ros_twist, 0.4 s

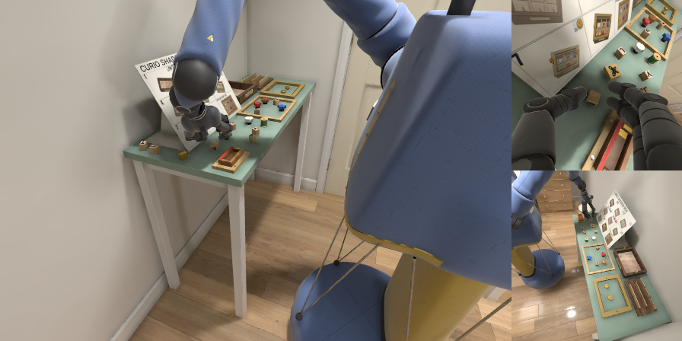R 621 -12 858, 18 -67 -72, -84 -49 25, 34, tips 0 -29 176, 15 27 178, -15 27 178. Base. Camera 204 686 1258, 29 -78 -56, -93 -36 1

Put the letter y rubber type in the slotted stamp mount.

twist: {linear: {x: 0.002, y: 0.002, z: -0.042}, angular: {x: 0.00, y: 0.01, z: -0.16}}
gripper: {position: 0.030}
thumb: {thumb_x: 0.000, thumb_y: 0.009, thumb_z: -0.003}
index: {index_x: 0.000, index_y: -0.007, index_z: -0.003}
middle: {middle_x: 0.000, middle_y: -0.009, middle_z: -0.003}
cmd_vel: {linear: {x: 0.000, y: 0.000}, angular: {z: 0.000}}
